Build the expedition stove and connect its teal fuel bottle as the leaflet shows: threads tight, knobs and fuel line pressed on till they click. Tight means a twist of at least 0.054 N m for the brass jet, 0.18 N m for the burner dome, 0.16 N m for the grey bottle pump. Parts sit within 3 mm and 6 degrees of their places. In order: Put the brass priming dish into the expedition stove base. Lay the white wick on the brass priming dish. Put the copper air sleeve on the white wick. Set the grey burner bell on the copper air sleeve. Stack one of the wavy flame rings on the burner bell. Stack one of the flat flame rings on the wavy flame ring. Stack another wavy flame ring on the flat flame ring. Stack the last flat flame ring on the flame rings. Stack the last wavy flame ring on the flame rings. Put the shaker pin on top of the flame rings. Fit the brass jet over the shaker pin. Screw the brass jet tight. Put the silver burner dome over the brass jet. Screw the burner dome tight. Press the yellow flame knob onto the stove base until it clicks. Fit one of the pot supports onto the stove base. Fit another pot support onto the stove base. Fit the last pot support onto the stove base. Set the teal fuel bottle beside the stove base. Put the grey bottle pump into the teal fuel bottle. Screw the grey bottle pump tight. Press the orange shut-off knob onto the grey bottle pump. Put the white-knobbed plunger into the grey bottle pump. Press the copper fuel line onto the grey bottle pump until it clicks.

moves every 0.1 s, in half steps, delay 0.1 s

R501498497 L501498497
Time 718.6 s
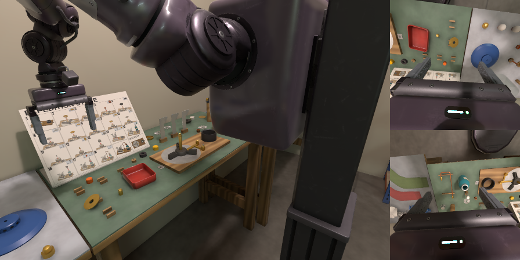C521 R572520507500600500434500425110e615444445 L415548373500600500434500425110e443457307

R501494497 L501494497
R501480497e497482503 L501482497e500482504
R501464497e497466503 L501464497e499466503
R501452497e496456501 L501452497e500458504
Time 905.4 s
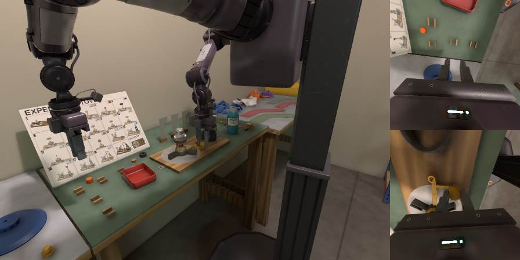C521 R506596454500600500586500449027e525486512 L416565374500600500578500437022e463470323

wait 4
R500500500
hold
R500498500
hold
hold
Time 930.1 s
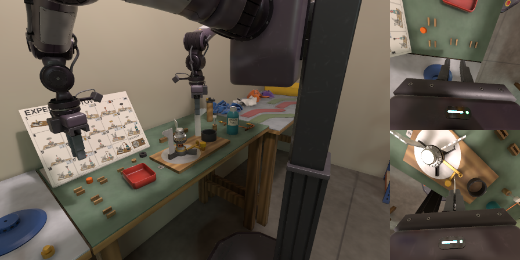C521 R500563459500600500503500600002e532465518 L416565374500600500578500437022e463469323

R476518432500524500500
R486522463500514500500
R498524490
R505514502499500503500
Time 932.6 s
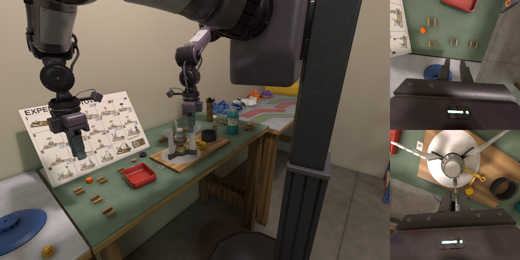C521 R494576445500600500521500598016e520475506 L416565374500600500578500437022e463469323

R516444532500502500500e526458529
R528466562500506500500e545446545
R535482581499506498500e557458553
R534492585499506498535e562480558
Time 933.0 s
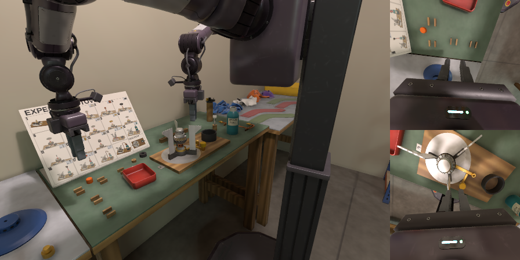C521 R497565452499600500523500597016e526465512 L416565374500600500578500437022e463469323

R534500583500506500500e563492553
R532504580500506500500
R529504564500504500500
R522504547502504499500
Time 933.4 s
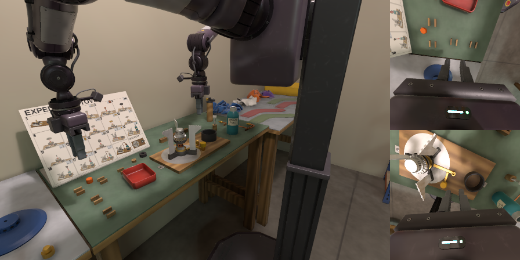C521 R504564470500600500527501596025e541462525 L416565374500600500578500437022e463469323

R514502525
R505500509500500500500
hold
hold
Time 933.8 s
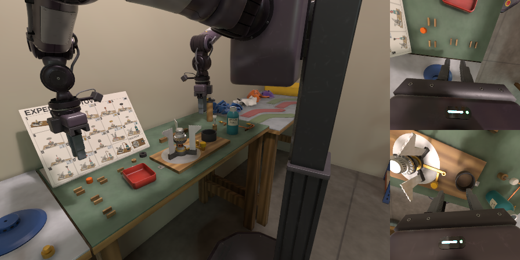C521 R507565477500600500529500596051e547462529 L416565374500600500578500437022e463469323

B500500499
B500502491
B500505475
B500509458
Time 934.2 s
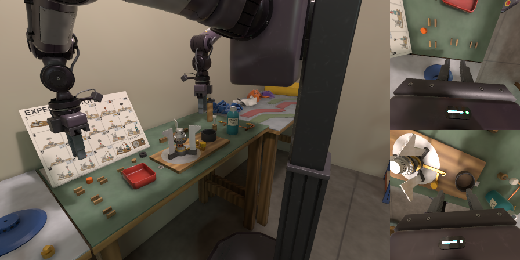C521 R508565477500600500530500596051e549462529 L416565375500600500577500436022e462469323

B501512446
B501513439
R502500499 B501513437
B501513440
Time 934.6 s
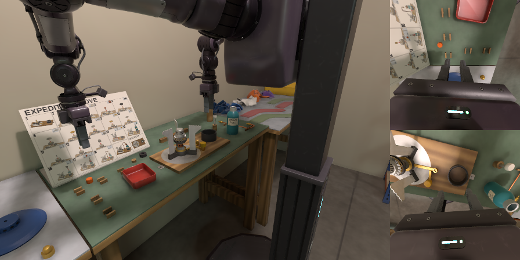C521 R516565482500600500544500590051e565462526 L410565395500600500566500425022e447469337

B500511449
B500508462
B500504479
hold
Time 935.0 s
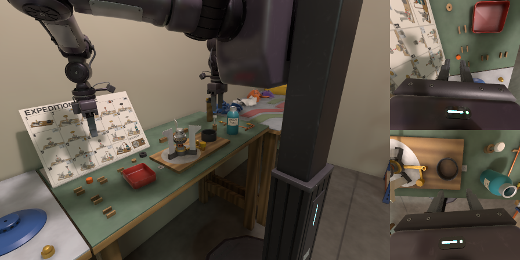C521 R526565485500600500558500582051e581462521 L407565417500600500553500415022e435469353

hold
hold
hold
R520494520500502500500
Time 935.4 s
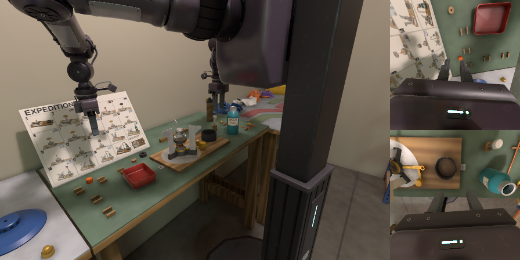C521 R527565485500600500559500581051e582462521 L407565418500600500552500415022e434469354

R540490543500504500500
R554490559500506500500
R563492564500506500500
R562498567500506500500
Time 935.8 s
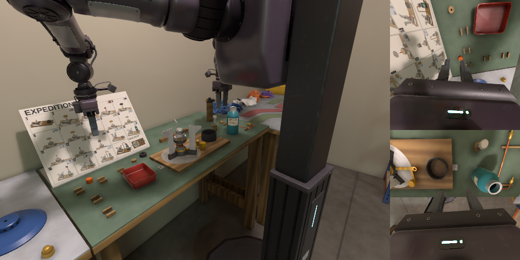C521 R533564493500600500561500579051e594462521 L407565418500600500552500415022e434469354

R560504567500506500500e577504490
R552508559500506500500
R544512548502504499500
R527518526502502499500
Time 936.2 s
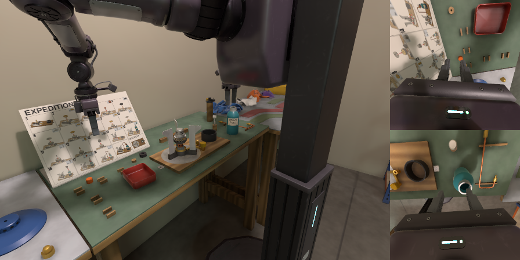C521 R546564507500600499565501576051e612463519 L407565418500600500552500415022e434469354

R509520507
R502514499
hold
hold
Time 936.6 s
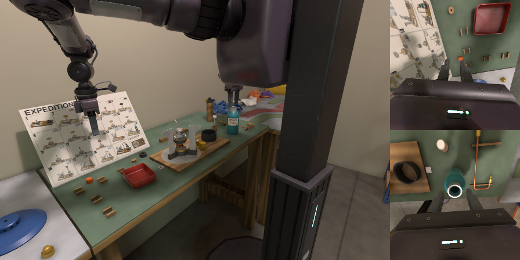C521 R549568511500600500565500576051e615466519 L407565418500600500552500415022e434469354

R502498499
hold
R503508501
R503518501
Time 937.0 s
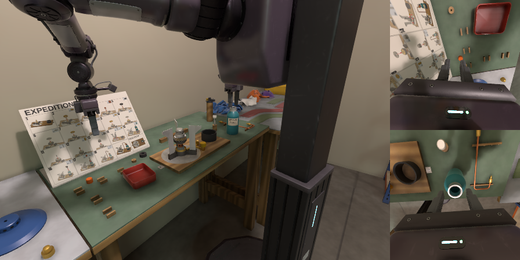C521 R549568511500600500565500576051e615466519 L407565418500600500552500415022e434469354

R502522499e493520505
R502520499e495522504
R502512499e499514503
Re496504501
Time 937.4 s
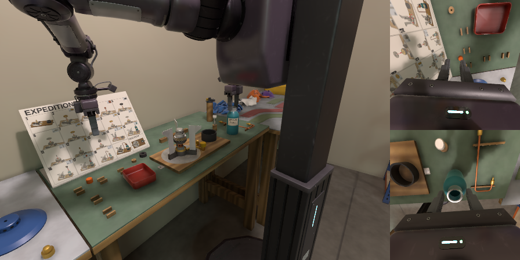C521 R549573511500600500565500576051e614469520 L407565418500600500552500415022e434469354

hold
R504498499500500500460
R504498499500500500460
R502500499500500500460
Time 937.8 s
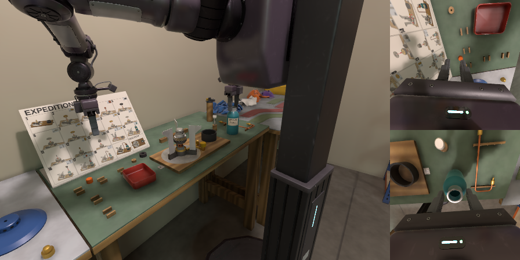C521 R549573511500600500565500576051e614469520 L407565418500600500552500415022e434469354

R502500499500500500460
R502500499500500500490
R502500499500500500490
R502500499500500500490
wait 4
R502486499
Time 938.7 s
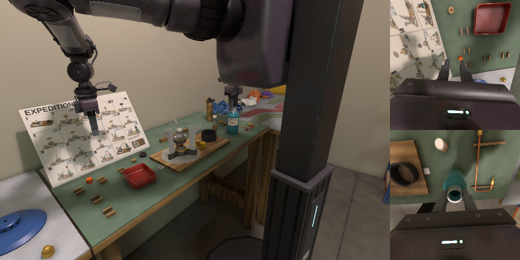C521 R549573511500600500565500576035e614469520 L407565418500600500552500415022e434469354

R502474499501494502500
R502480499501466502500
R504492499500434500500
R504498499500418500500
